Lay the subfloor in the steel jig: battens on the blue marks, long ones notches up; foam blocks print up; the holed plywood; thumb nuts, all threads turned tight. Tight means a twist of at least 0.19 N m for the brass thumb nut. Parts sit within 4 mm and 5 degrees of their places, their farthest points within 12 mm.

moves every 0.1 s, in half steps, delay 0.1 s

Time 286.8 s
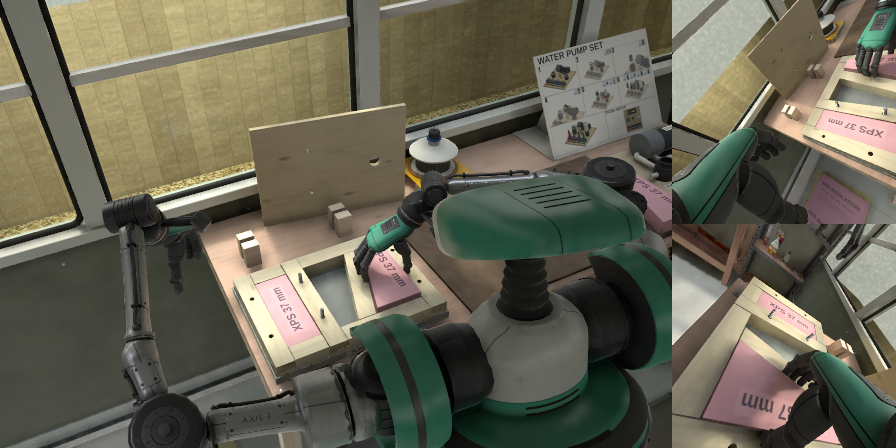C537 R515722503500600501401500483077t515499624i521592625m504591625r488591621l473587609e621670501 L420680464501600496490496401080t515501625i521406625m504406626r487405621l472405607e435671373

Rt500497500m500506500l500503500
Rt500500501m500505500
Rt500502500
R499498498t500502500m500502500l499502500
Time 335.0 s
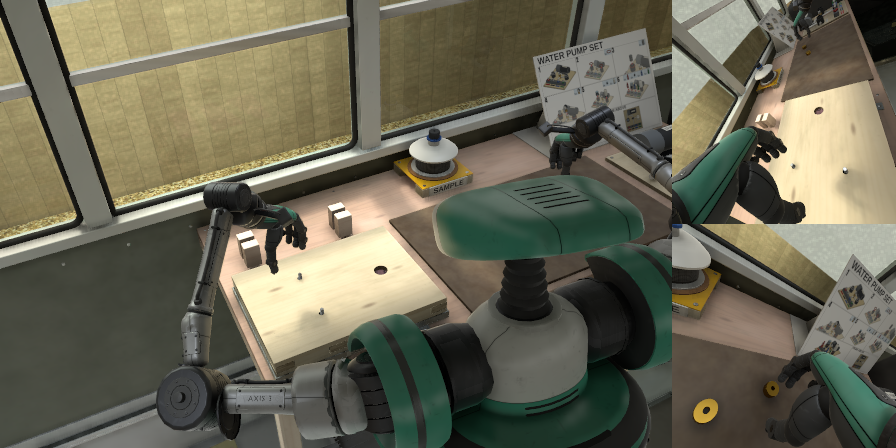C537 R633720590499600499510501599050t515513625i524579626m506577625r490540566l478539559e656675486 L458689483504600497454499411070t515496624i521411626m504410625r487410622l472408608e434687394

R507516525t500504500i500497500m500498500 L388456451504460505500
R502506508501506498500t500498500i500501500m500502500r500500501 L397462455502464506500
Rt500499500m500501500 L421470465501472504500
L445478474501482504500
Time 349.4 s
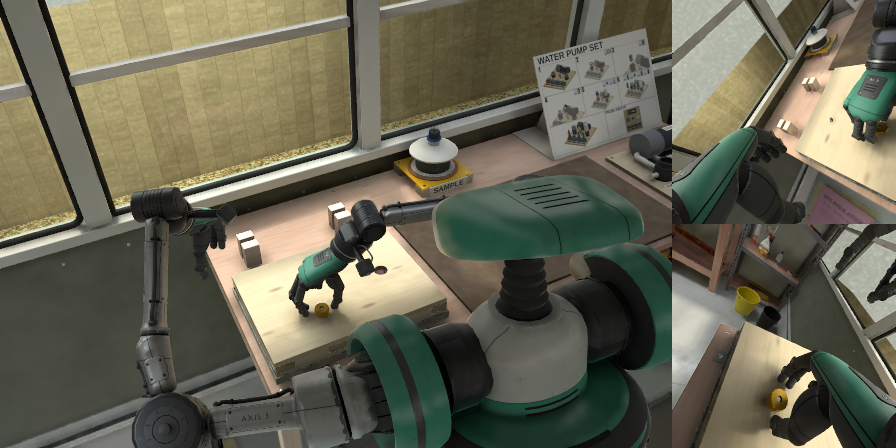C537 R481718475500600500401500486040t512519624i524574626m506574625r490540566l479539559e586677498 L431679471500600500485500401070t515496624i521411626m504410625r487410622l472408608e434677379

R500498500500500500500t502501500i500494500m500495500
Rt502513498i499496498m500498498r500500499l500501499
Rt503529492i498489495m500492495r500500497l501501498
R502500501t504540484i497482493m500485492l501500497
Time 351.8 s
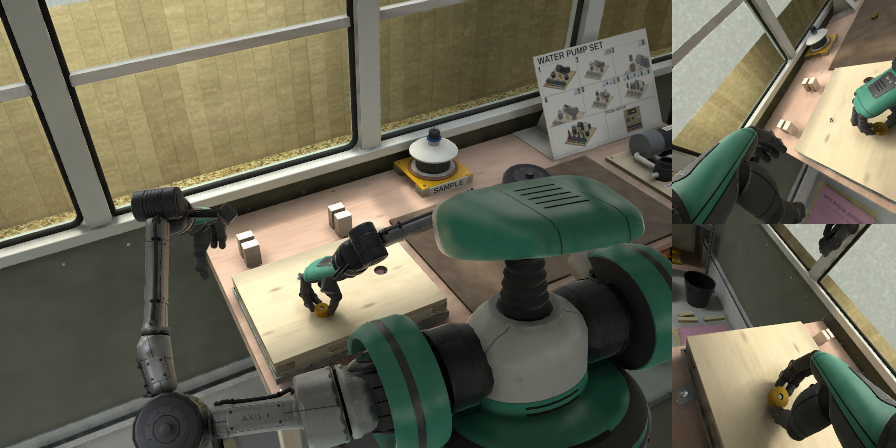C537 R481718475500600500425500566020t512529623i524565625m505563624r490543556l478542551e577668494 L431679471500600500485500401070t515496624i521411626m504410625r487410622l472408608e434678379

R501500502500506500500t513533486
hold
Rt515532486m500486494
R501502502499518498500
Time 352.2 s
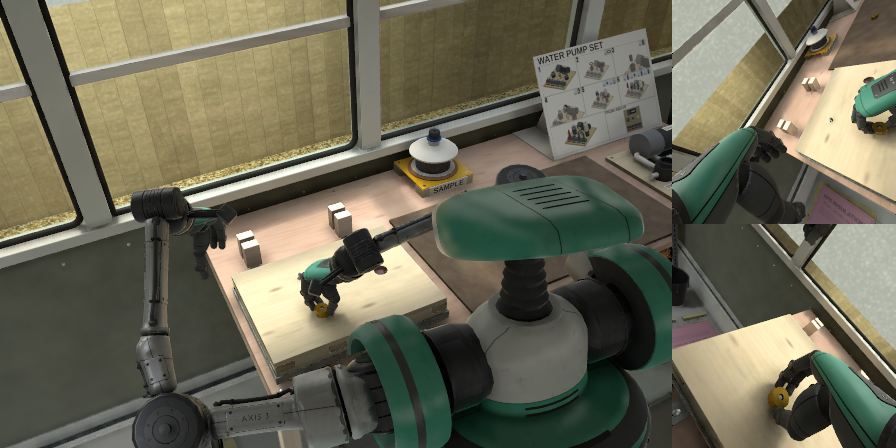C537 R481718475500600500428500570019t511529623i524565625m505563624r490543556l478542551e577668493 L431679471500600500485500401070t515496624i521411626m504410625r487410622l472408608e434678379

R500502500499546498500
R500502500500552500500m500487494
R500500500500532500500t515532486
R500500500500512500500
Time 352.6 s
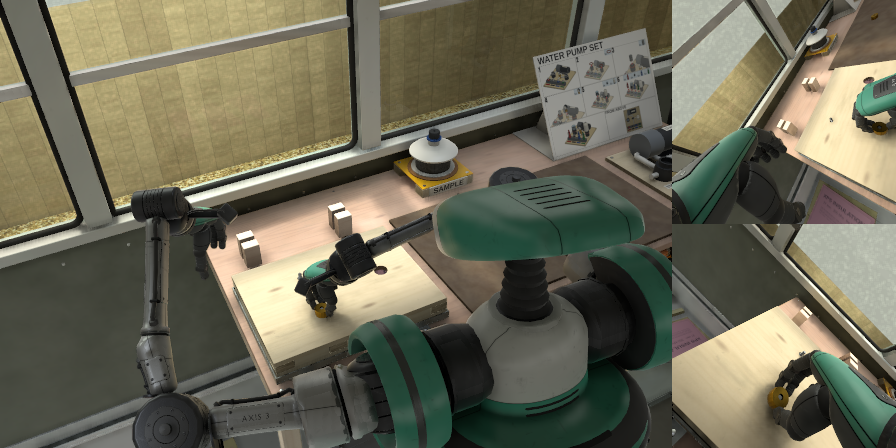C537 R481718475500600500448500585019t511529623i524564625m505563624r490543556l478542551e572667490 L431679470500600500485500401070t515496624i521411626m504410625r487410622l472408608e434678379

hold
hold
R500502500500530500500t517532486e474494483
R500502500500556500500
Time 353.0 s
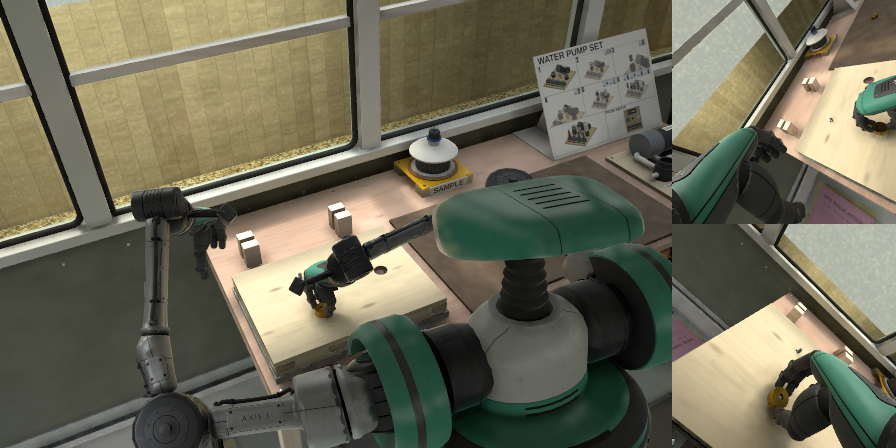C537 R481718475500600500449500586019t511529623i524564625m505563624r490543556l478542551e570667489 L431679471500600500485500401070t515496624i521411626m504410625r487410622l472408608e434678379

R499500498502548499500
Rt519532486m500488495
R498502501500506500500
hold
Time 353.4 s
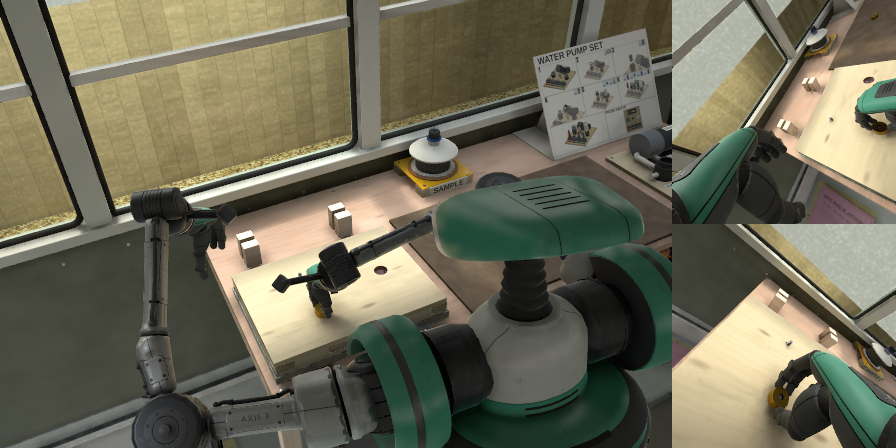C537 R481718475500600500472500596020t510529623i524565625m506563624r490543556l478542551e566667486 L431679471500600500485500401070t515496624i521411626m504410625r487410622l472408608e434677379

hold
Rt510517495i498490497m500493497
Rt494501499i500501500m500499500
Rt495500499m500501500
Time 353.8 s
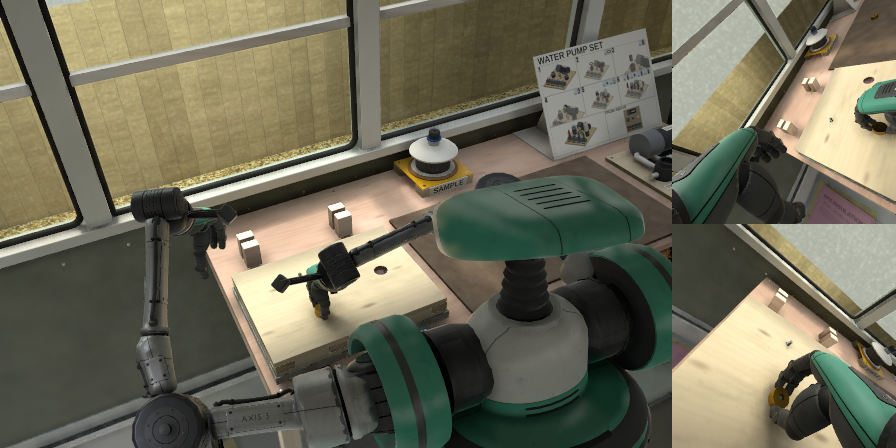C537 R481718475500600500472500596022t515527624i525564625m506564624r490543556l478542551e566667486 L431679471500600500485500401070t515496624i521411626m504410625r487410622l472408608e434677379

Rt496500499i500502500m500501500
R502500499t498500500i500503500m500502500
Rt498499500i500503500m500503500
Rt501495500i500506500m500507500r500498504l500499503
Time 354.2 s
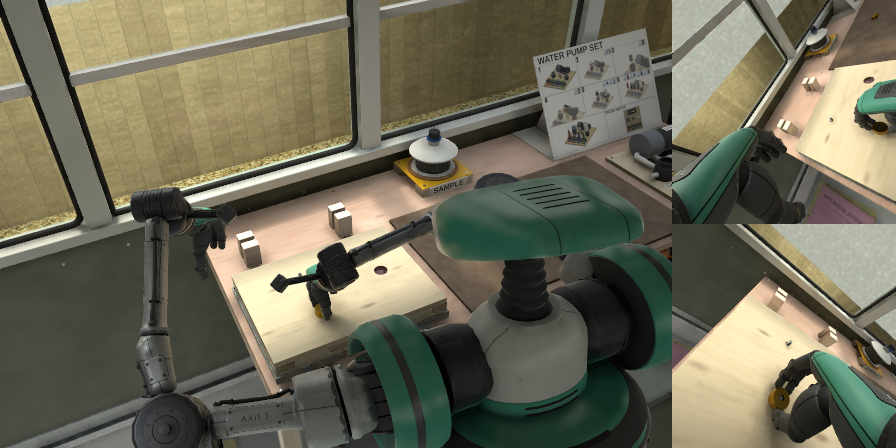C537 R481718475500600500473500596027t511525623i525568625m506566624r490543556l478542551e565667486 L431679471500600500485500401070t515496624i521411626m504410625r487410622l472408608e434678379

Rt503495501i499504501m500505501r500499503
Rt503497501r500498507l501498506
Rt502500501i499500500r500500504l500499503
R500500500500480500500r500500504l500500503
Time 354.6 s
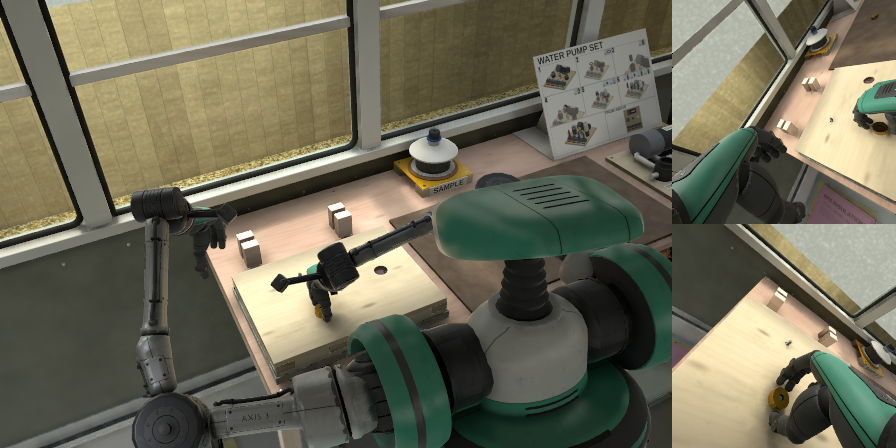C537 R481718475500600500473500596035t514521624i524572626m506571625r490541562l478540556e566667486 L431679471500600500485500401070t515496624i521411626m504410625r487410622l472408608e434677379

R501500502500440500500t501501500m501501500r500500502l500500502
R501500502500410500500t501500500r500500502e569500545
R502498501498398501500
R502498501498394501500r500499501l501500501
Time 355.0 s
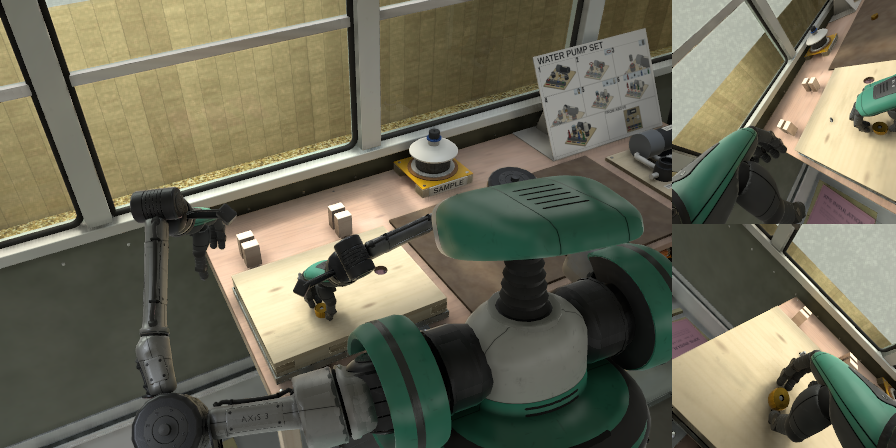C537 R481718475501600500429501571035t515522624i523571625m507572625r490541564l478540558e576667493 L431679471500600500485500401070t515496624i521411626m504410625r487410622l472408608e434678379

R501498502500394500500r500499501e565524531
R500498500501394502500
R500496500499396502500r500500501l500499501
R499498502499418502500t500506500i500495500m500494500r500500501
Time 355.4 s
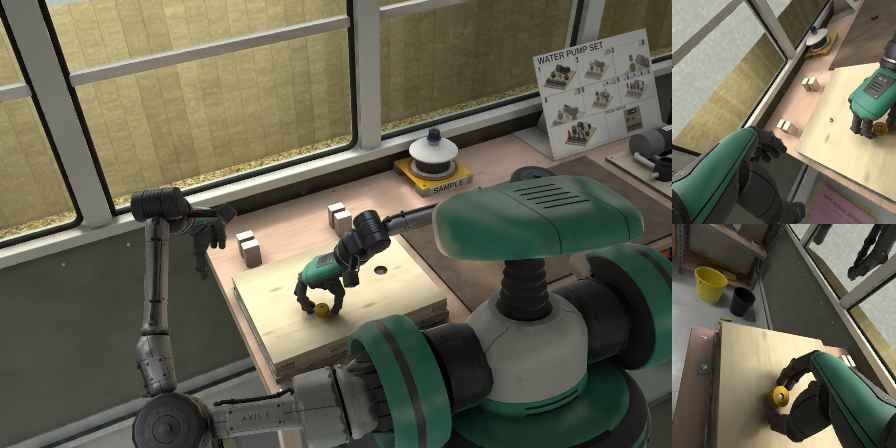C537 R482718475501600501400501506035t515522624i523571625m507572625r490540565l479540559e586673498 L431679471500600500485500401070t515496624i521411626m504410625r487410622l472408608e434678379

R499498502499454502500t500511500i500490500m500489500
Rt501511498i500496499m499495499r500500499l500500499
Rt502524492i499489497m499491496r500500497l501501498
Rt505537482i497482493m499485492l501501497
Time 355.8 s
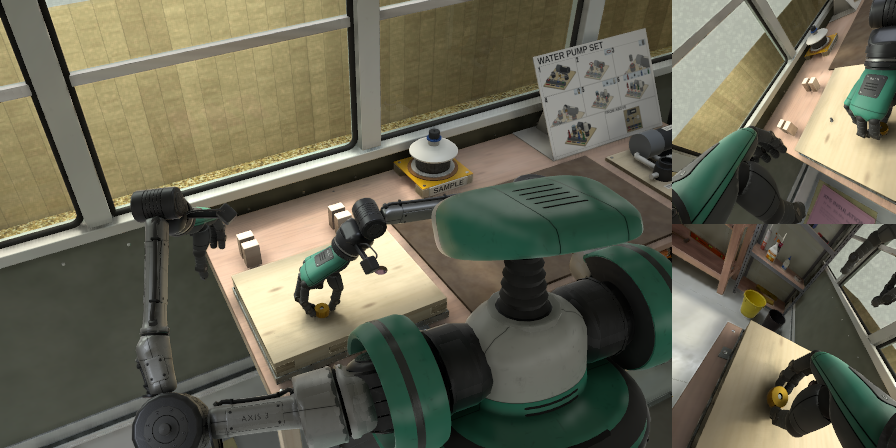C537 R481718476500600500401500485022t515529624i524567625m506565625r490540565l478539559e586676498 L431679471500600500485500401070t515496624i521411626m504410625r487410622l472408608e434678379

Rt505539480i497479492m499483492r500500497
R499498498500520500500t506540479i497476491m499481491r500500497l501500498e502482499
R499498498500556500500t506539480i497475491r500500497l500500498
R499498498500566500500m501483492r500500497l500500498
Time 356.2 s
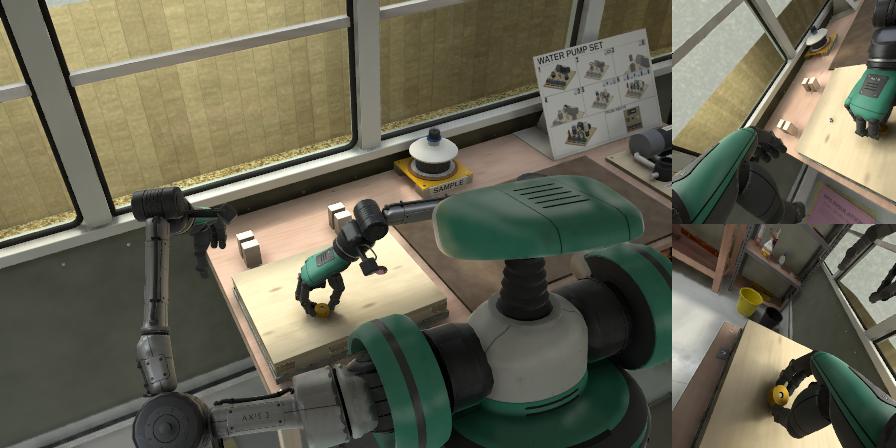C537 R482718476500600500400500501018t512531623i524567625m504563624r490540561l479540556e587673498 L431678471500600500485500401070t515496624i521411626m504410625r487410622l472408608e434677379

R498498499500542500500t509538481i496477492r500500497l500500498
Rt512536483i497480493m501485493l500501498
Rt514533485i497483494m499486494r500501497l500501498
Rt514530487i497484495m499487495l500501498
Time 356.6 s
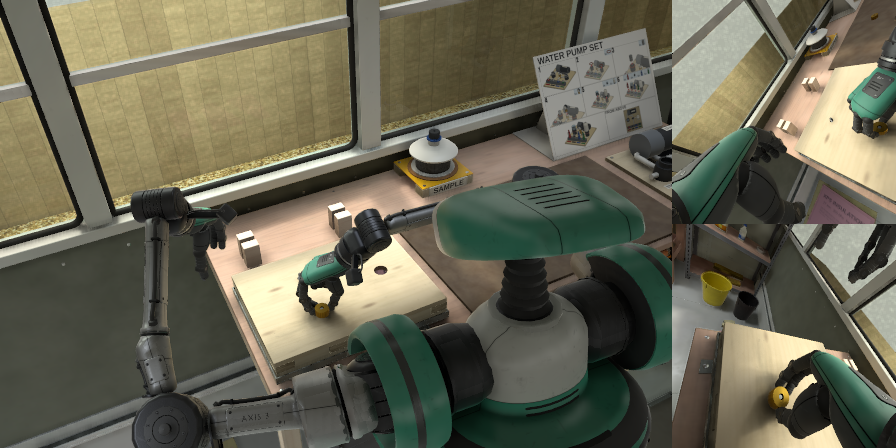C537 R481718475500600500402500519018t508531623i524565625m505564624r490541558l478541553e586671497 L431679471500600500485500401070t515496624i521411626m504410625r487410622l472408608e434677379

Rt511522492i498488496m500491496
R501498502t504508498i499496499m501497499r500500501l500500501
Rt499500500i500501500m501500500
Rt499499500m500501500r500499501
Rt500499500i499502500m500502500
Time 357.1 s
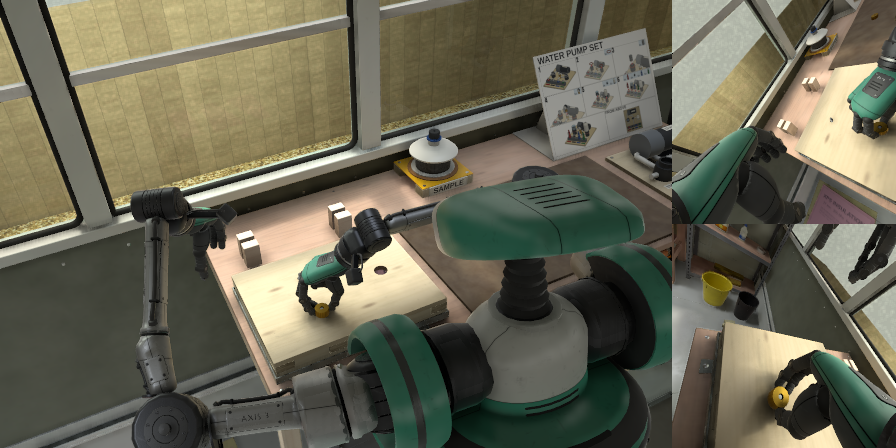C537 R481718475500600500402500519023t507528623i525567625m506565625r490540558l478541553e586671497 L431679471500600500485500401070t515496624i521411626m504410625r487410622l472408608e434677379

Rt500499500i500502500m500502500
Rt502494500i500505500m500506500r500500501l500499501
Rt505492501i499507500m500506501r500500503l501498503
Rt505494501i499505500m500504501r500499504l501499504
Rt505498501i499500500l501499504
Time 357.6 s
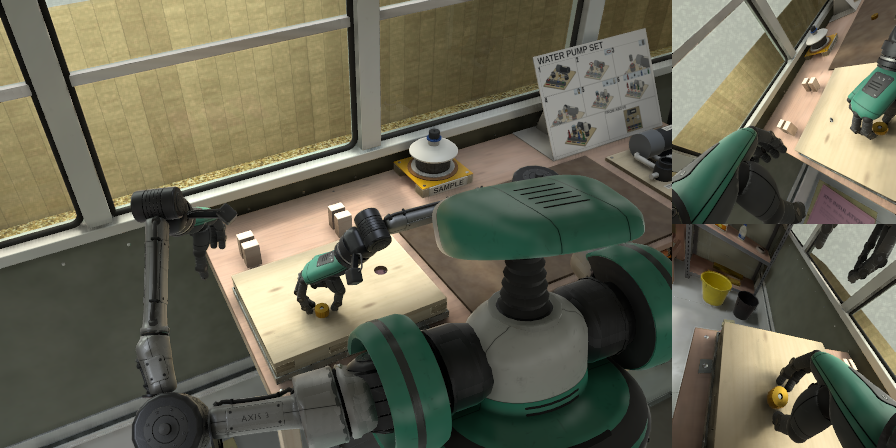C537 R481718476500600500402500519036t512522624i524574625m506572625r490540561l479539556e586671497 L431679471500600500485500401070t515496624i521411626m504410625r487410622l472408608e434677379

R500496500t503500500r500500502l500500503
R499472498r500500502
R504450501t501498500i500502500m500502500l500500502
R518458511500504500500t501495500i500505500m500506500r500500502
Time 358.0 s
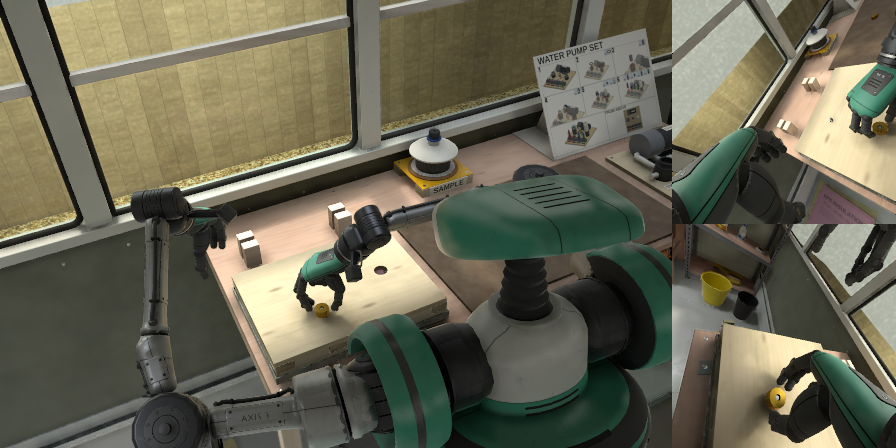C537 R481713476500600500402500519036t514521624i524572625m506572626r490539564l479539559e586669497 L431679471500600500485500401070t515496624i521411626m504410625r487410622l472408608e434677379

R537482527500506500500
R566498548500510500500t500496500e568496518
R588502566500514500500r500501501e595498520
R606504580500518500500e611504516
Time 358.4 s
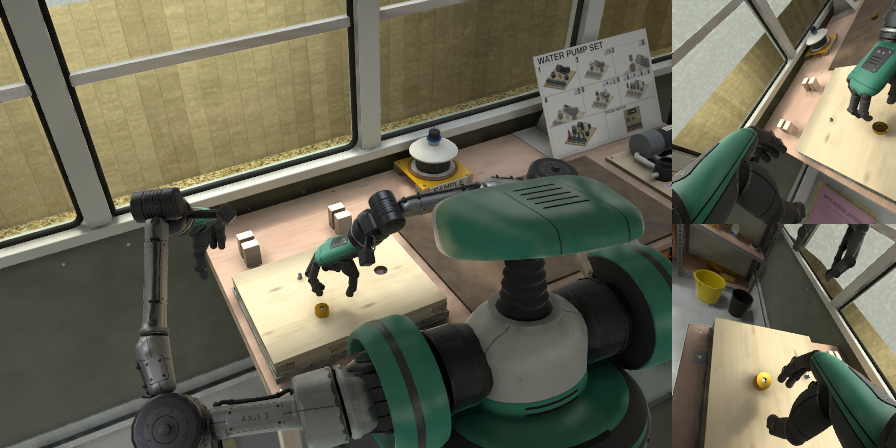C537 R495711486500600500404500527046t515516624i524577625m506578626r491540565l479539560e598668500 L431679471501600500485500401070t515496624i521411626m504410625r487410622l472408608e434677379

R612506584500518500500e619510507
R616508585499518498500e622512498
R616508585499518498500e615508488
R614510586499520498500e613510480
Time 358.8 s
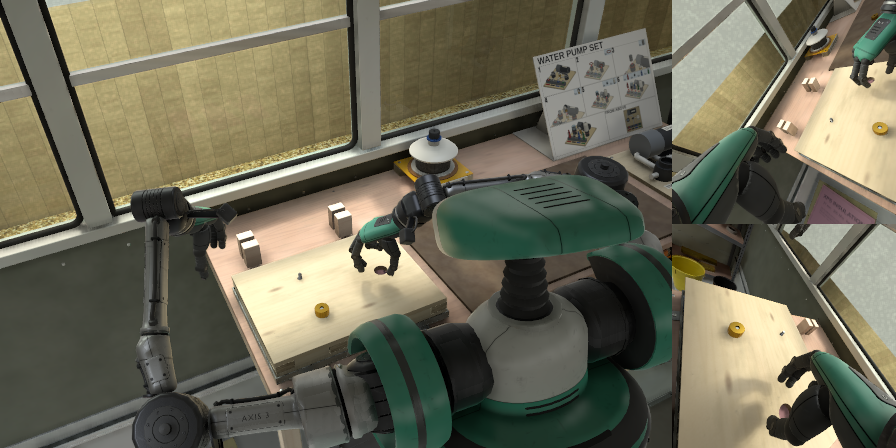C537 R519713503500600500408500540046t515516624i524577625m506578626r491540566l479539560e623670501 L431679471501600500485500401070t515496624i521411626m504410625r487410622l472408608e434677379

R615508588500520500500e606510471
R615510588500518500500e600512465
R615508588500518500500e592508459
R614508586499518498500
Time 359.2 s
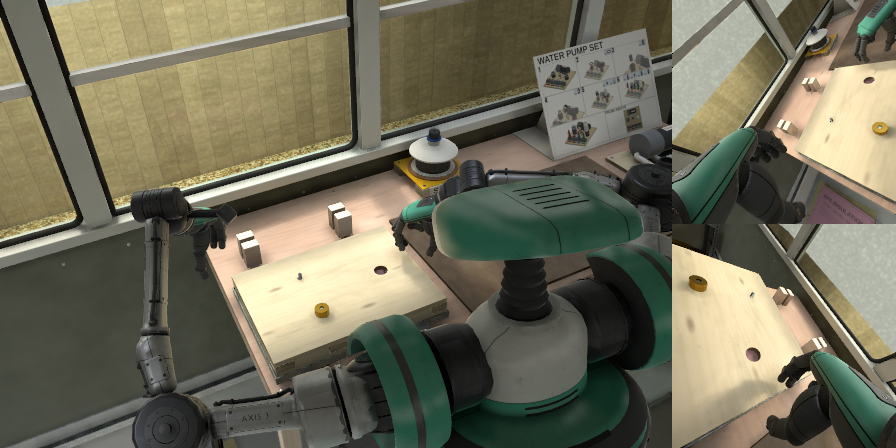C537 R542715521500600500414500551046t515516624i524577625m506578626r491540566l479539560e643672494 L431678471501600500485500401070t515496624i521411626m504410625r487410622l472408608e434677379

R616510585499520498500
R616510585500520500500
R614510586500520500500
R615508588500518500500
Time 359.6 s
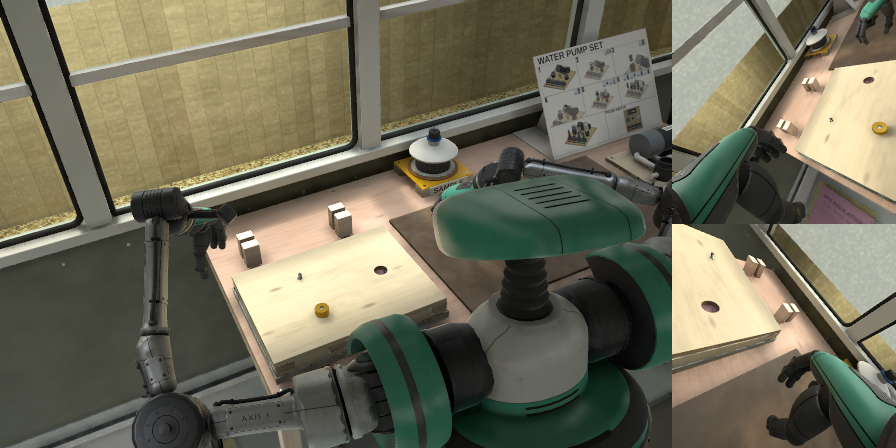C537 R565718538500600500422500563046t515516624i524577625m506578626r491540566l479539560e657674485 L431679471501600500485500401070t515496624i521411626m504410625r487410622l472408608e434677379

R614510586500518500500
R614508586500520500500
R614510586502520499500e521496479
R614510586502518499500
